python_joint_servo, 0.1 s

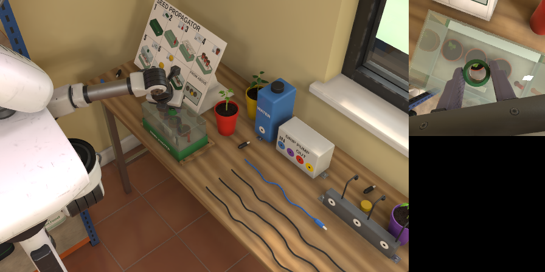R joints -93 83 85 122 117 87 -66, 667 280 144, 35 27 -90, 62 -79 0, 36. Torso joints 620. Base. Camera 135 -712 1217, 37 56 -74, 82 -57 -2
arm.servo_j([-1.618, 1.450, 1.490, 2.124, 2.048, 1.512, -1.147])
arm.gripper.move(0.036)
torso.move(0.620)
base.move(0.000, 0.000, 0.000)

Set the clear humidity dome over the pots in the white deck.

arm.servo_j([-1.611, 1.451, 1.492, 2.119, 2.047, 1.513, -1.147])
arm.gripper.move(0.052)
